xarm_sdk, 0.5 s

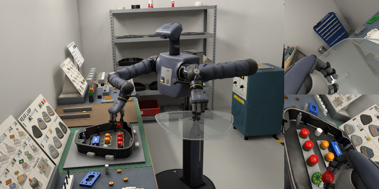R 534 114 90, 0 0 -100, 96 28 0, 23, tips 15 27 125, 24 65 126, 6 65 125, -10 42 56, -22 41 51. L 332 573 233, 9 16 -98, -49 -85 -19, 7, tips 15 -36 124, 24 -57 125, 6 -58 126, -10 -43 56, -22 -42 51. Base. Camera 1133 1552 734, -45 -84 -29, -88 48 -4
right.set_servo_cartesian([533.9, 113.6, 89.8, 179.9, 0.2, 106.2])
right.set_gripper_position(205)
right.move_thumb(14.6, 27.0, 124.6)
right.move_index(23.9, 65.2, 125.9)
right.move_middle(5.8, 65.2, 124.9)
right.move_ring(-9.9, 41.9, 56.1)
right.move_little(-21.6, 41.4, 51.1)
left.set_servo_cartesian([331.7, 573.3, 233.3, -169.2, 0.0, -30.0])
left.set_gripper_position(61)
left.move_thumb(15.4, -35.7, 124.0)
left.move_index(24.4, -57.3, 125.0)
left.move_middle(6.0, -57.7, 125.7)
left.move_ring(-9.9, -43.2, 55.6)
left.move_little(-21.7, -41.6, 51.2)
base.move(0.0, 0.0, 0.0)

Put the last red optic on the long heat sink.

right.set_servo_cartesian([530.2, 125.2, 71.5, 179.9, 0.1, 106.2])
right.set_gripper_position(72)
right.move_thumb(16.7, 45.8, 119.6)
right.move_index(22.4, 54.4, 122.9)
right.move_middle(5.6, 57.5, 122.0)
right.move_ring(-10.4, 41.5, 56.6)
right.move_little(-20.9, 40.5, 51.8)
left.set_servo_cartesian([331.4, 572.7, 235.2, -169.1, 0.0, -30.0])
left.set_gripper_position(0)
left.move_thumb(18.0, -55.7, 116.1)
left.move_index(21.5, -46.5, 121.1)
left.move_middle(5.3, -49.0, 121.4)
left.move_ring(-10.0, -43.5, 55.4)
left.move_little(-21.0, -40.8, 51.9)
